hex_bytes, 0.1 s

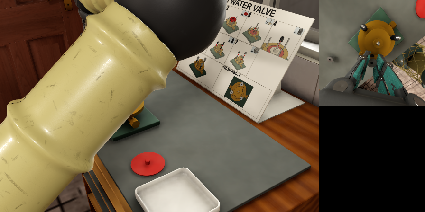R -167 405 779, 0 100 1, -50 1 -86, 20. Camera 1405, -2 53 85, 100 5 0

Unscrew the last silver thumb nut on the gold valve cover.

8008008007FE7FD55BE55
